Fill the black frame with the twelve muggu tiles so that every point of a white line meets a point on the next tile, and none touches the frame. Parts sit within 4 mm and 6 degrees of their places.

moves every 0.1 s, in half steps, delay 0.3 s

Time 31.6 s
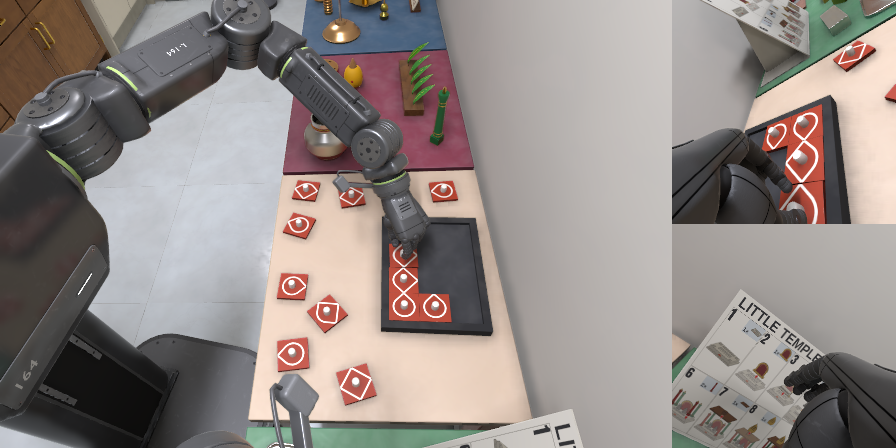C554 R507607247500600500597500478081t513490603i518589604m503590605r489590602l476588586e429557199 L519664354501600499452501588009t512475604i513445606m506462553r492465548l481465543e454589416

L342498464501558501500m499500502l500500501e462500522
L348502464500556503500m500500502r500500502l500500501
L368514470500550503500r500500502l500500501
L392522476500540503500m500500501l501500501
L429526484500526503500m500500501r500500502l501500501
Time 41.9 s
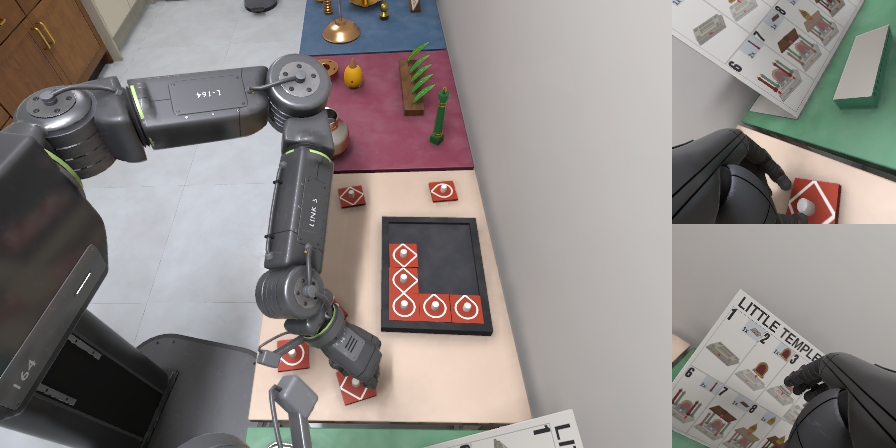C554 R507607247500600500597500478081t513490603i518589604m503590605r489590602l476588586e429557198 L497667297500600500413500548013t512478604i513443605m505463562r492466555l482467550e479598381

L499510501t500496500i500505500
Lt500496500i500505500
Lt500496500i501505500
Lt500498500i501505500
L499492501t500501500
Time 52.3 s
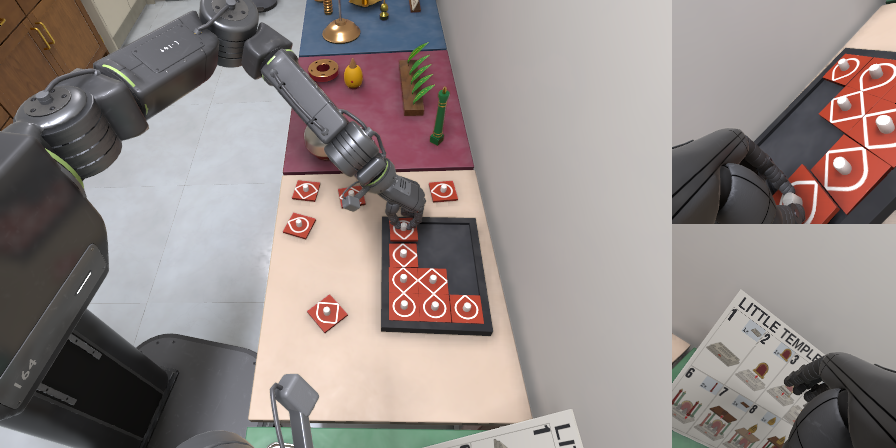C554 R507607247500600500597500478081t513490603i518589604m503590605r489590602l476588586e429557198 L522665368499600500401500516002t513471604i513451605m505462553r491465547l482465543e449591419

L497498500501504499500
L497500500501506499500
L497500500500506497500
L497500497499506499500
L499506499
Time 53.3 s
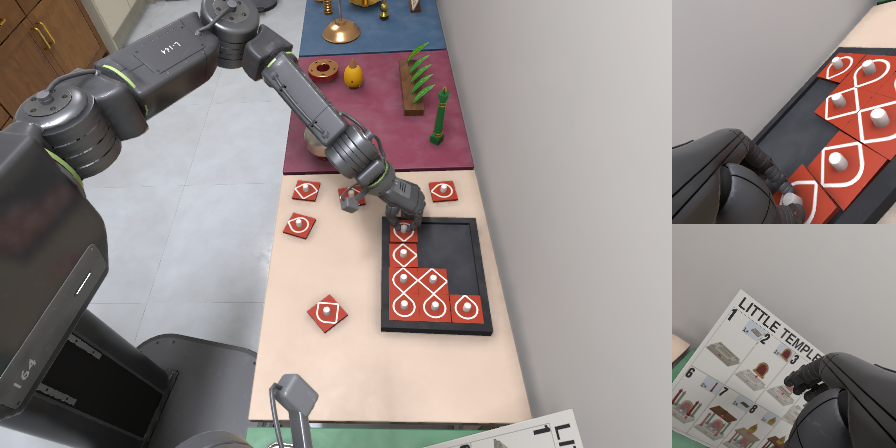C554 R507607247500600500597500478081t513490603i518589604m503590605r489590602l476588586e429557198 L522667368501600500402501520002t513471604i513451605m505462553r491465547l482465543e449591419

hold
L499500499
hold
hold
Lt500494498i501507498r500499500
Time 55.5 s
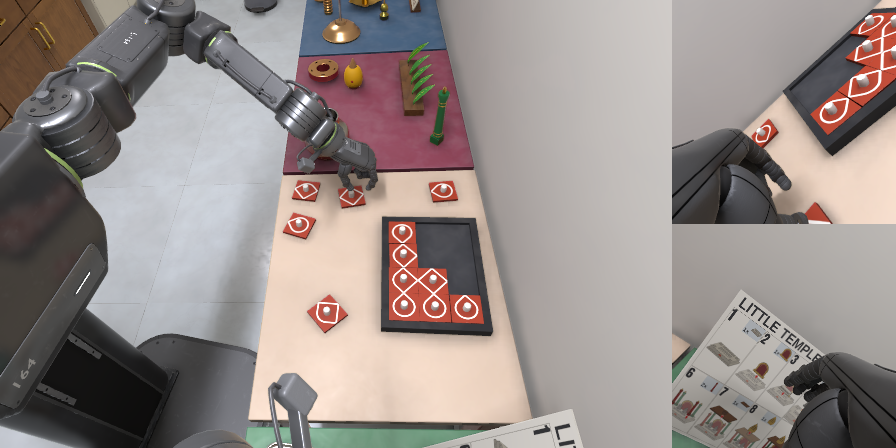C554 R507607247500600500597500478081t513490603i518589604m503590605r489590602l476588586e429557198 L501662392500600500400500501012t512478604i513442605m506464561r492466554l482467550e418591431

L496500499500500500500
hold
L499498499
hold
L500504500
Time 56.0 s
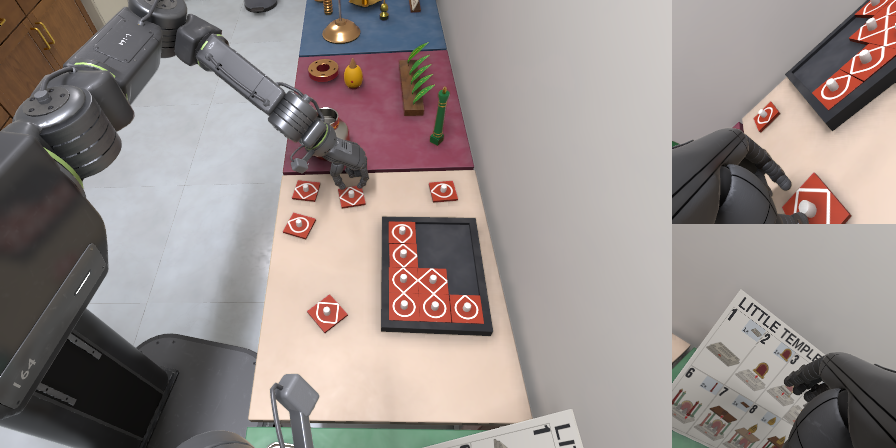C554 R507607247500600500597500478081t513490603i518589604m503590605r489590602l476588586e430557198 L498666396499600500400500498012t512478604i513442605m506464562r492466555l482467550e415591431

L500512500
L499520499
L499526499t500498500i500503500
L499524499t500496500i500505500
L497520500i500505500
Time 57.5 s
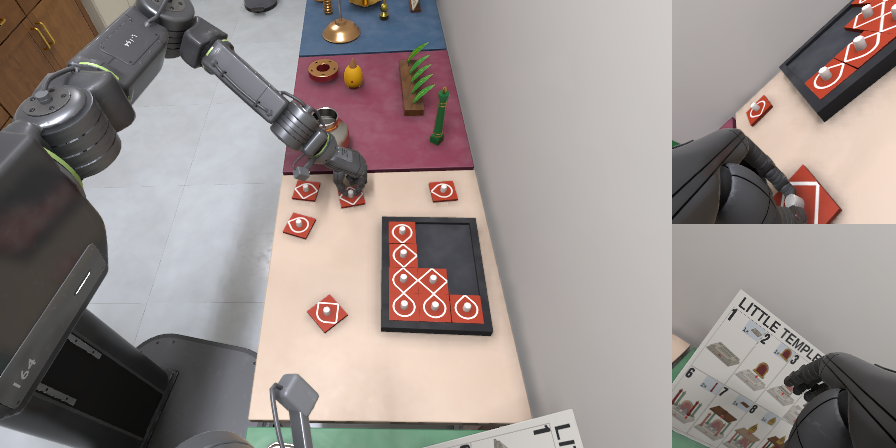C554 R507607247500600500597500478081t513490603i518589604m503590605r489590602l476588586e430557198 L498671396499600500400499498003t513473605i513452606m506464562r492466555l482467550e418591431

L575462414500512500500r500500498
L582470404499514499500m500500497r500500498l500500498
L586482400500516497500
L586490400500516497500m500500497r500500498l500500498e619490443
L585498401501514499500e615490433
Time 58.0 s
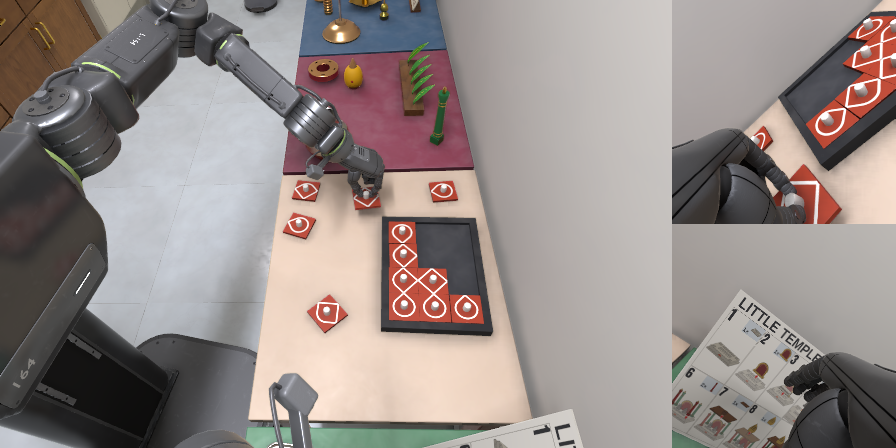C554 R507607247500600500597500478081t513490603i518589604m503590605r489590602l476588586e430557198 L507662385499600500400499503002t513472604i514452606m506464557r492466551l483467547e428591429

L582502404500514500500e606492428
L571512415499512499500m500499499r500499499l500499499e591498429
L556522434499510499500e571504438
Re503506500 L535526458e545510457
L517524477
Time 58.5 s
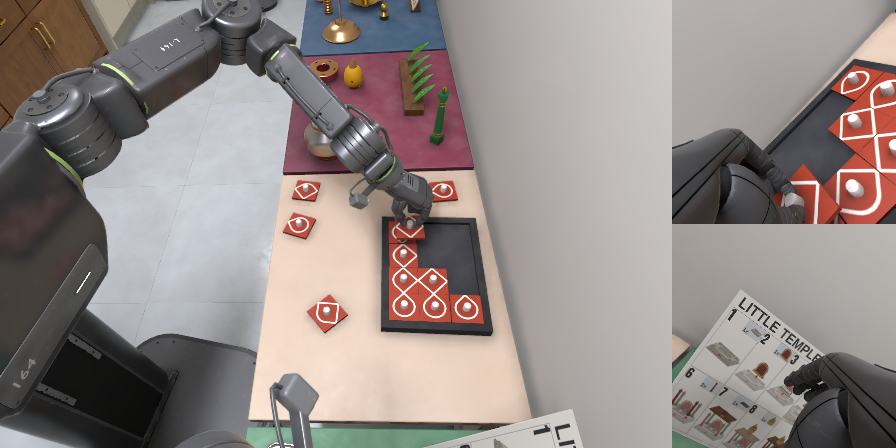C554 R507607247500600500597500478081t513490603i518589604m503590605r489590602l476588586e430557198 L527660364499600500401499515002t513472604i514452606m506464554r492467549l482467544e453589416

L506514491m500499499r500499499l500499499
L500508497
hold
hold
hold
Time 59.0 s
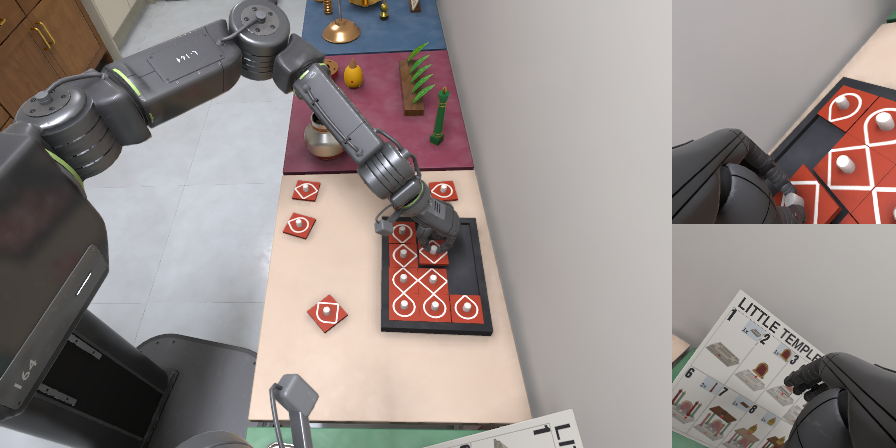C554 R507607247500600500597500478081t513490603i518589604m503590605r489590602l476588586e430557198 L535665354499600500402499519002t513472604i514452606m506463553r492466548l482466544e463590407

L499498501501500499500
L499500501503502497500
hold
L497500500
L497504500501500499500
L497508500
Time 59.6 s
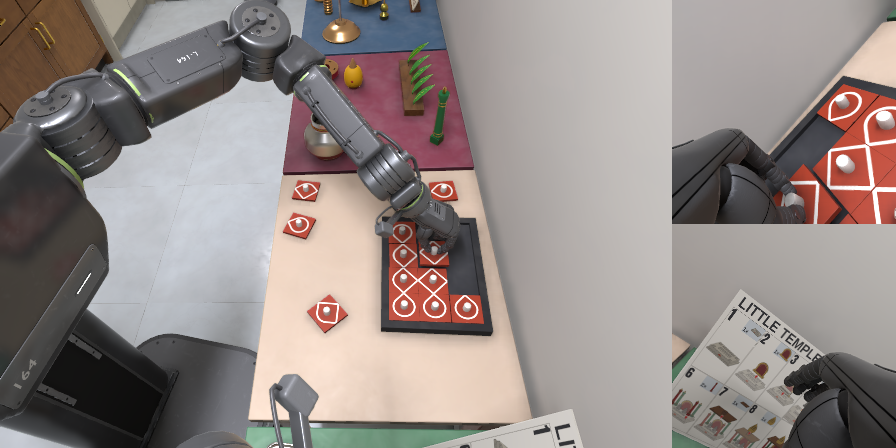C554 R507607247500600500597500478081t513490603i518589604m503590605r489590602l476588586e430557198 L535666354500600500402500519003t513472604i514452606m506462552r492465547l482465543e463591407

L494510497
L491508494
hold
L496502496
hold
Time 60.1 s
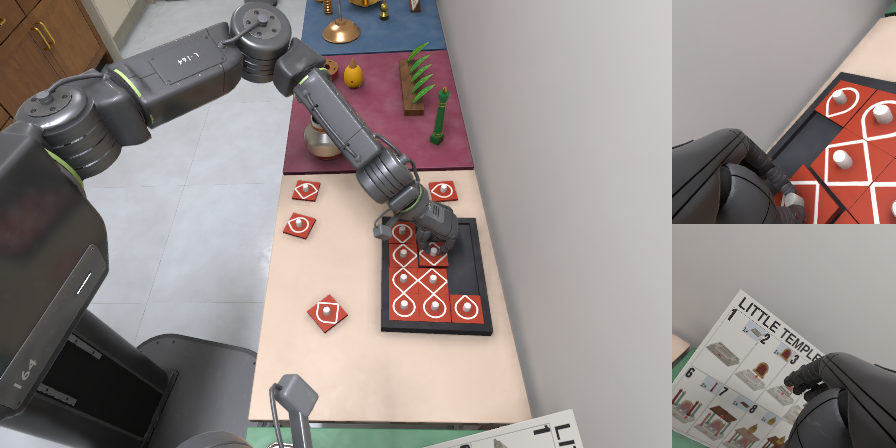C554 R507607247500600500597500478081t513490603i518589604m503590605r489590602l476588586e430557198 L535667354501600501402501520003t513472604i514452606m506462552r492465547l482465543e463591407

hold
Lt502491497r499499499
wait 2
Lt501496499i500505499
Lt499500500i500500501r501500500
L497496500t500501500i500499500
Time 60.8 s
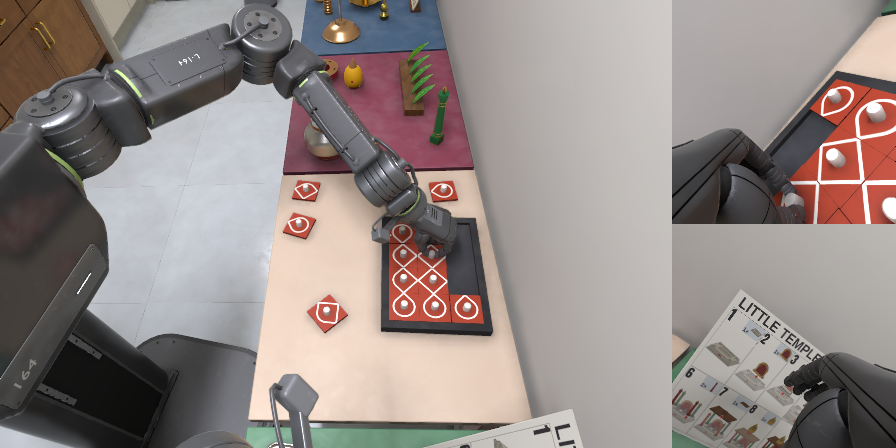C554 R507607247500600500597500478081t513490603i518589604m503590605r489590602l476588586e430557198 L534668354501600501402501520003t513472604i514452606m506462552r491464547l482465543e463592407

Lt500501500i500498499
L497488500t500502500i500498499
L497478500t500503500i500497500
L486468503500506500500t500506500i499493500m500501504r499501501l500501503
L470464510500512500500t500504500m500500504r500502505
L441468521500526500500t500502500m500501503r500501504l500501505
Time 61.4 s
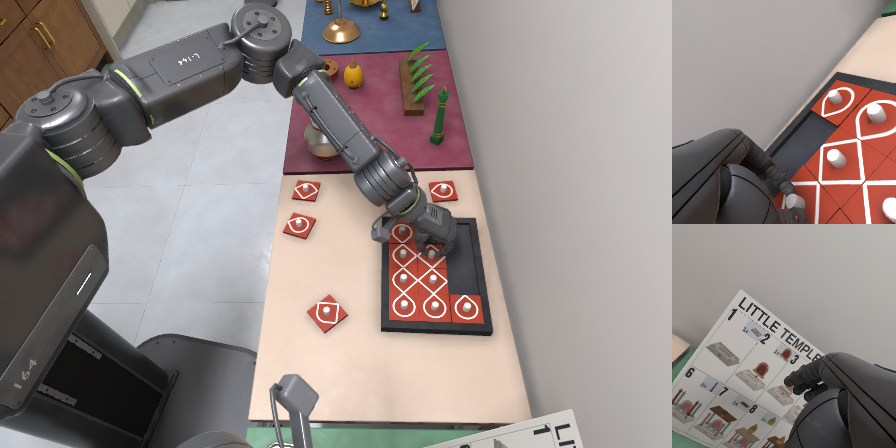C554 R507607247500600500597500478081t513490603i518589604m503590605r489590602l476588586e430557198 L534667354501600501402501520006t512475604i514450605m506462552r492464547l482465543e463592407

L414474531500538500500m500502504r500501503
L390486541499548501500m500501503r500500502
L378492546500554503500m499499503l500500501
L372498549500556503500m499499503r500500502l500500501
L371500547500558503500m500501503
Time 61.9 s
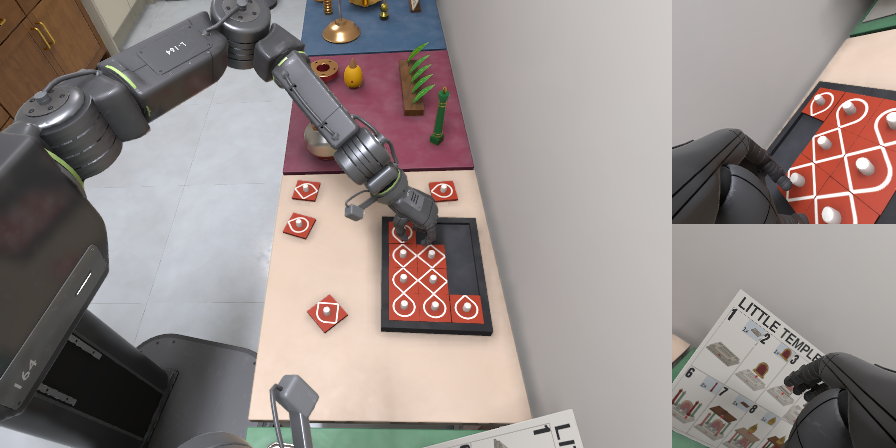C554 R507607247500600500597500478081t513490603i518589604m503590605r489590602l476588586e430557198 L523661358502600501407501536013t512479604i513443606m506464558r492466551l482466548e455589415

L371500547500558503500m500501503r500500503l501501502
L372498546499558504500
L372500546497558503500e376516522
L376502544497556503500m500499500e386518512
L393512536499548501500e407516504
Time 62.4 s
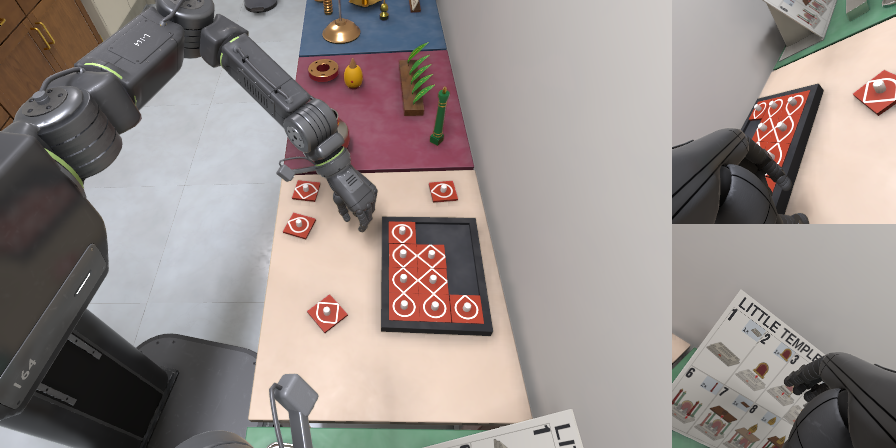C554 R507607247500600500597500478081t513490603i518589604m503590605r489590602l476588586e430557198 L496660368501600501430500572013t512479604i513443606m505464562r492466554l482467550e428591428

L414522528500538503500e432510501
L444526518500526503500
L468524510
L486516506
hold
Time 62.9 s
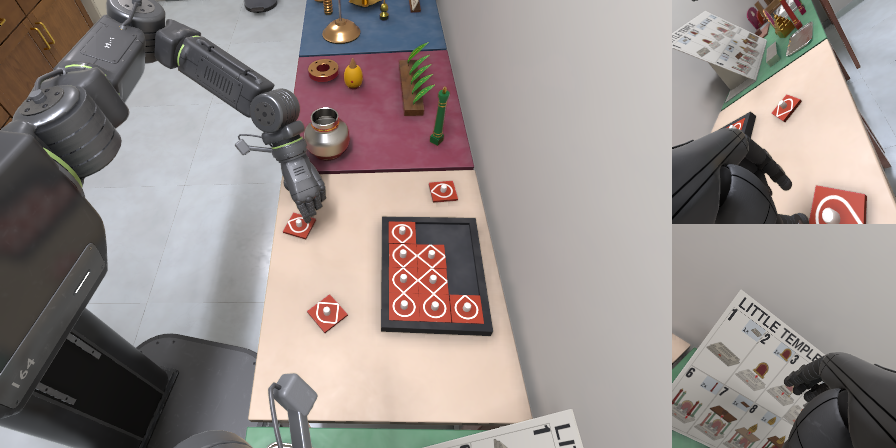C554 R507607247500600500597500478081t513490603i518589604m503590605r489590602l476588586e430557198 L474662376501600500458500591013t512479604i513443606m505463562r492466555l482467550e405594431

L497500500500502500500
hold
hold
hold
L499506499
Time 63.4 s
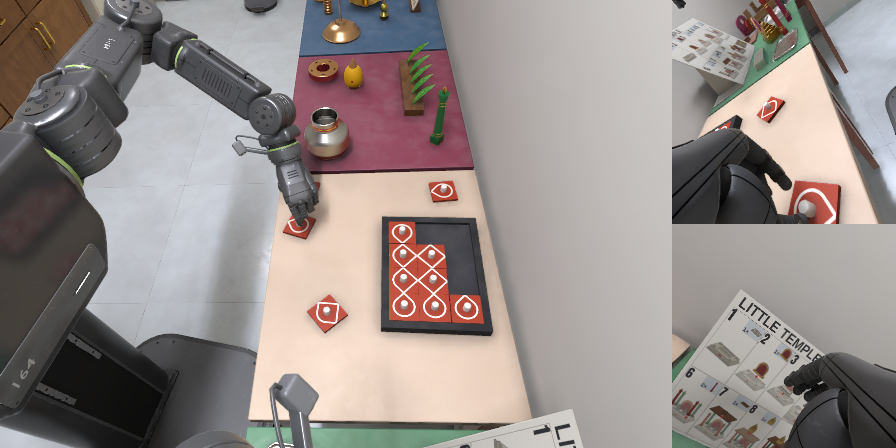C554 R507607247500600500597500478081t513490603i518589604m503590605r489590602l476588586e430557198 L470666378500600500464500593013t512479604i513443606m505463562r492466555l482467550e403594431

L500512500
L500520500
L497526500t500497500i500503500
L499524499t500495500i500506500e520488503
L499520499e521488501
Lt500496500i500506500
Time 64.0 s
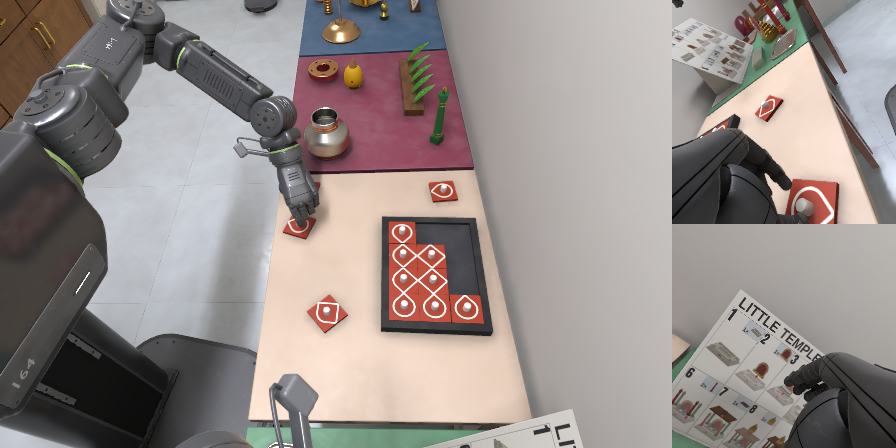C554 R507607247500600500597500478081t513490603i518589604m503590605r489590602l476588586e430557198 L470668378500600500464500593013t512479604i513443606m505463562r492466555l482467550e404594431

Lt500496500i501506500
Lt500496500i501506500
Lt500499500i501507499
L497492500t501497499i501506498l500500499
L499484499500498500500t501492497i501509496m500500498r500500498l500500498
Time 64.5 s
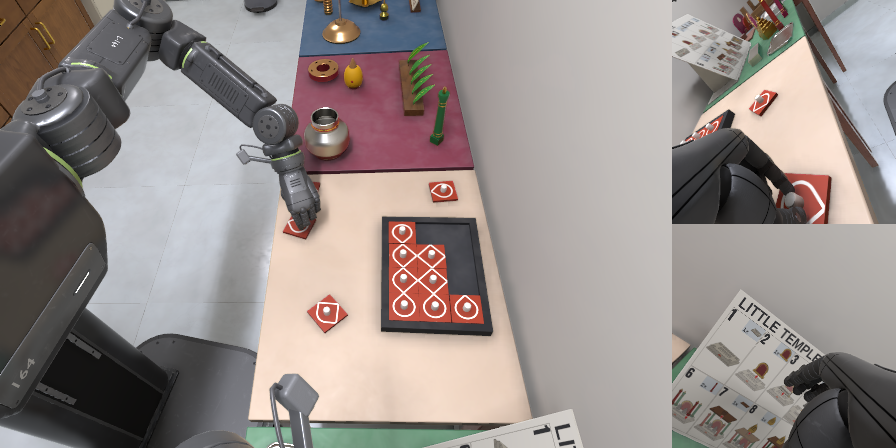C554 R507607247500600500597500478081t513490603i518589604m503590605r489590602l476588586e430557198 L470672378500600500464500593004t513473604i513450606m505463562r492466555l482467550e407593431

L506470497500492500500t501489497m500500497
L518458495500484500500t501489497i501509497r500500497l501500498
L537454494500468500500m500500497l501500498
L555454489500454500500r499500498
L569464486501442499500m500500497r499500498l500500498
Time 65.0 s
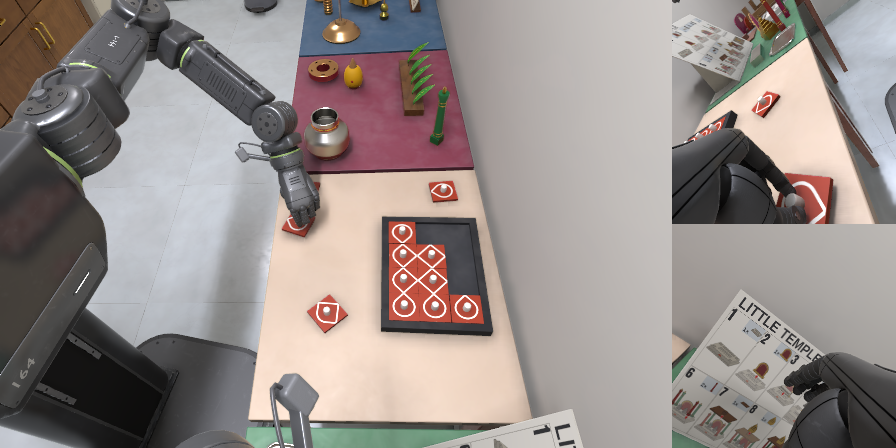C554 R507607247500600500597500478081t513490603i518589604m503590605r489590602l476588586e430557198 L470669378500600500463500593002t513473604i513453605m505463561r492466554l482467549e406592431

L578472483501436499500
L580484483500430497500m500500497r500500498l500500498
L585490485499428499500
L585496485500428497500m500500498r500499498l500499498
L585496485500430497500m500500498r500499498
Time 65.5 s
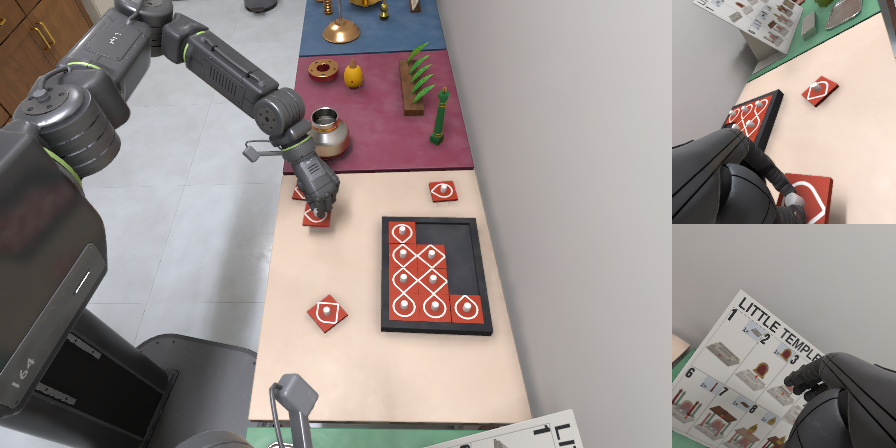C554 R507607247500600500597500478081t513490603i518589604m503590605r489590602l476588586e430557198 L483661376499600501434499575002t513472604i513452606m505463557r491466551l482467546e410591431

L583498483500430497500
L585498485500430497500
L585498485501428499500
L583496486501428499500m500499499r500499499l500499499
L583498486501428499500
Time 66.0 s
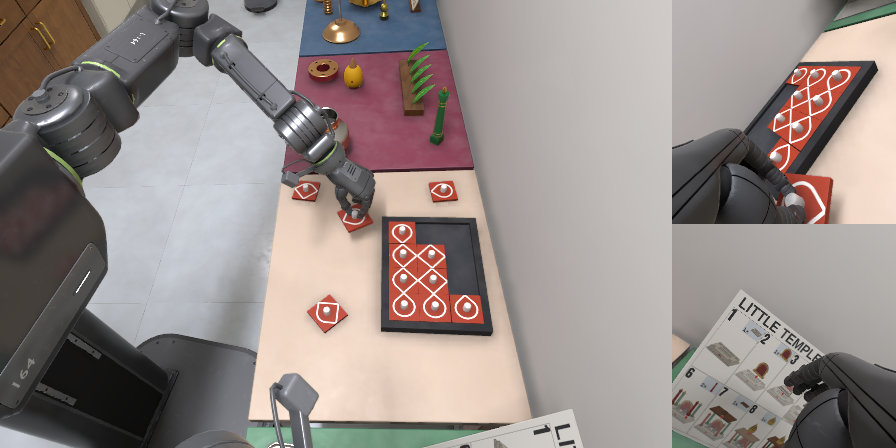C554 R507607247500600500597500478081t513490603i518589604m503590605r489590602l476588586e430557198 L501660372499600500405499530002t513472604i513452606m505463554r492465548l482466544e428590429

L583498486501430499500e605492435
L582500485503430500500e602492423
L578502486504432499500e595494419
L566512486503442497500e579502424
L552522489501454499500e564510431
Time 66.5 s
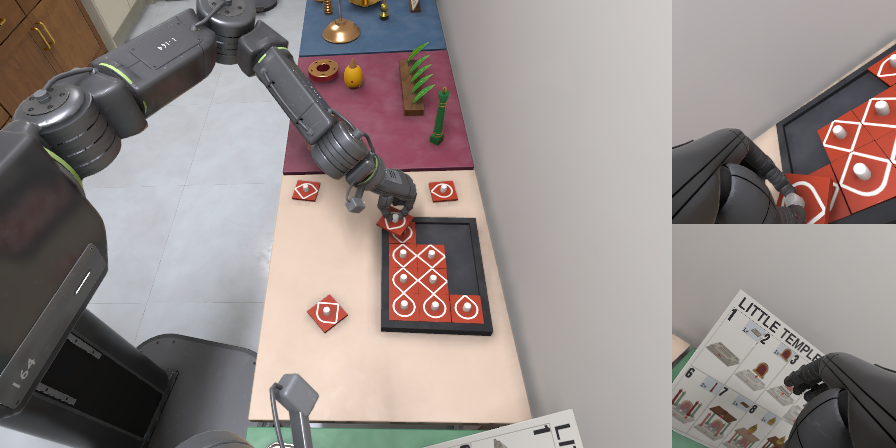C554 R507607247500600500597500478081t513490603i518589604m503590605r489590602l476588586e430557198 L520660369499600499403499477003t513472604i513452606m505462553r492465547l482465543e450589418

L534528494501470499500e544514448
L517524497500484500500
L506516500
L500506500500498500500
hold
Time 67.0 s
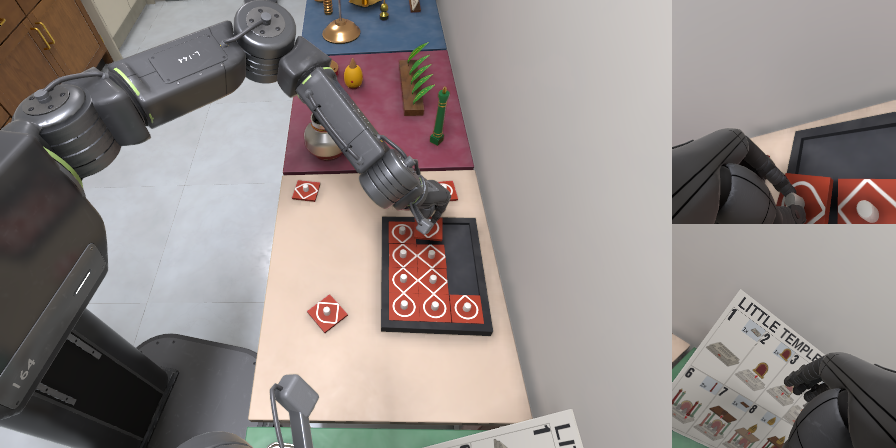C554 R507607247500600500597500478081t513490603i518589604m503590605r489590602l476588586e430557198 L535663367500600500420500440003t513472604i513452606m505462553r492464547l482465543e466590404

L497498500501500499500
hold
L497498500
hold
hold
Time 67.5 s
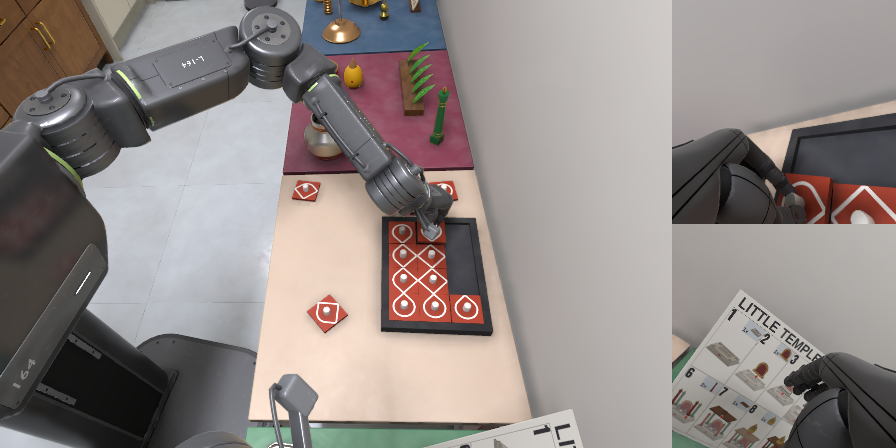C554 R507607247500600500597500478081t513490603i518589604m503590605r489590602l476588586e430557198 L536666367500600500422500438003t513472604i513452606m505462553r492464547l482465543e468591402

L497498500501496499500
L499500501501494499500
L499500501503494497500
L499500501500496497500
hold
L497500500
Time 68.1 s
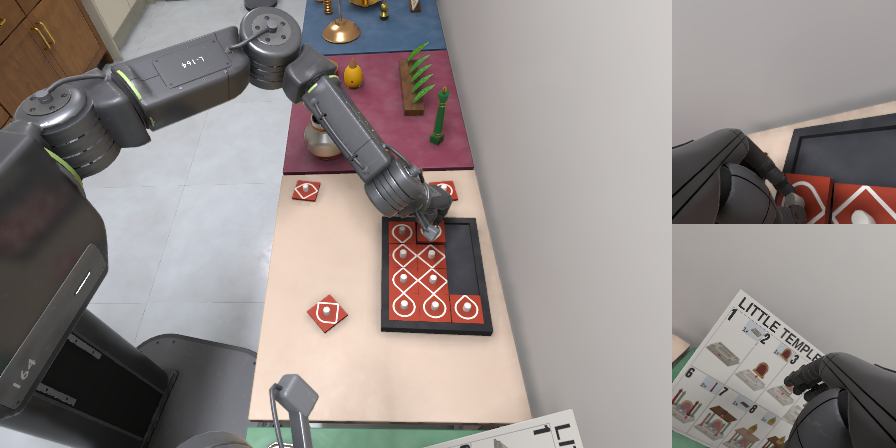C554 R507607247500600500597500478081t513490603i518589604m503590605r489590602l476588586e430557198 L536666367501600501423501436003t513472604i513452606m505462553r492464547l482465543e468591402

L497504500
L497508500
L496508499
L493506499
L493504499
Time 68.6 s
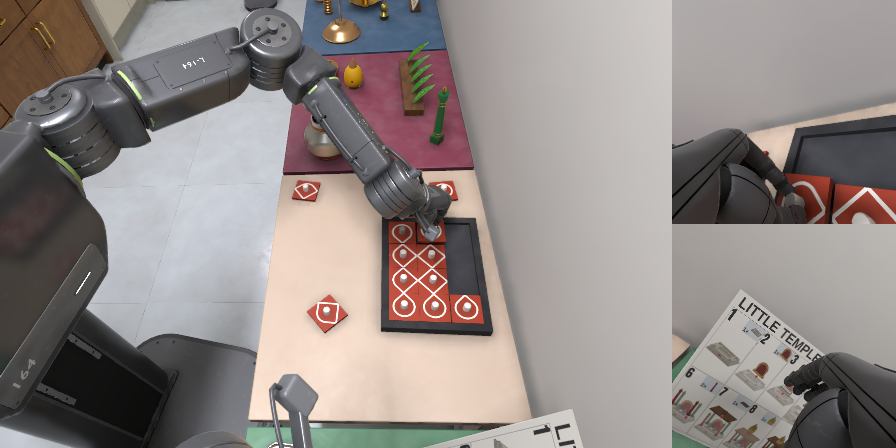C554 R507607247500600500597500478081t513490603i518589604m503590605r489590602l476588586e430557198 L536666367502600501424502435003t513472604i513452606m505462553r492464547l482465543e468591402

L494502500
hold
L499500501
hold
hold
